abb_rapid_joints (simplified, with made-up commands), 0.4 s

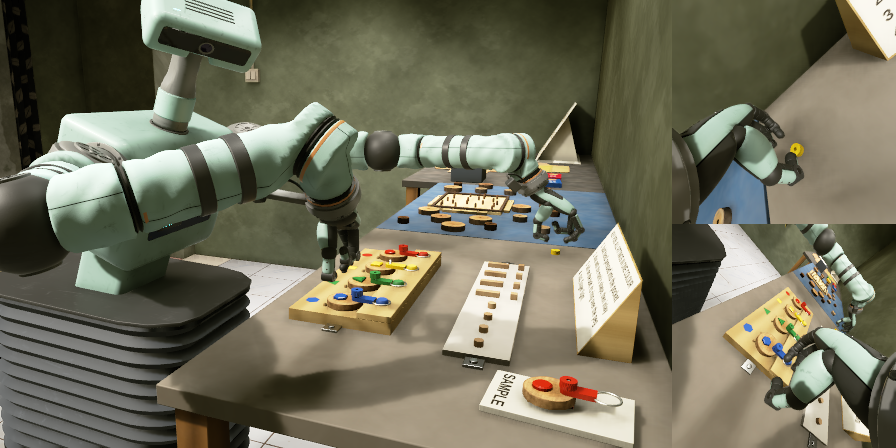R joints 83 78 -45 104 145 -89 -17, 527 -197 883, 0 0 -100, 2 100 0, 16, tips 14 20 91, 14 59 92, 5 37 63. L joints 96 57 -63 53 88 -71 49, 784 337 822, 0 0 -100, -99 -16 0, 15, tips 14 -20 90, 14 -59 92, 5 -36 62. Torso joints 90. Base. Camera 776 -846 1118, -35 91 -23, 93 37 1
T_ROB_R: MoveAbsJ [82.9,77.9,-44.5,104.3,145.2,-89.0,-17.0], v10, fine, tool0;
T_ROB_R: g_MoveTo 15.7;
T_ROB_R: Set_thumb [13.7,19.6,90.8];
T_ROB_R: Set_index [13.9,58.8,92.2];
T_ROB_R: Set_middle [5.2,36.9,62.5];
T_ROB_L: MoveAbsJ [95.8,57.0,-62.5,52.7,87.9,-70.8,49.4], v10, fine, tool0;
T_ROB_L: g_MoveTo 15.1;
T_ROB_L: Set_thumb [14.2,-19.7,90.4];
T_ROB_L: Set_index [14.0,-58.6,91.6];
T_ROB_L: Set_middle [5.4,-36.3,62.0];
Set_torso [90.2];
Set_base [0.0,0.0,0.0];

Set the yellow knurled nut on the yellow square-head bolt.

T_ROB_R: g_MoveTo 15.4;
T_ROB_R: Set_index [13.9,58.8,92.1];
T_ROB_R: Set_middle [5.2,37.0,62.7];
T_ROB_L: MoveAbsJ [95.1,57.2,-62.4,53.5,87.4,-69.7,49.1], v10, fine, tool0;
T_ROB_L: g_MoveTo 15.4;
T_ROB_L: Set_thumb [13.9,-19.9,90.4];
T_ROB_L: Set_middle [5.4,-36.3,62.1];
Set_base [-0.1,0.2,0.0];
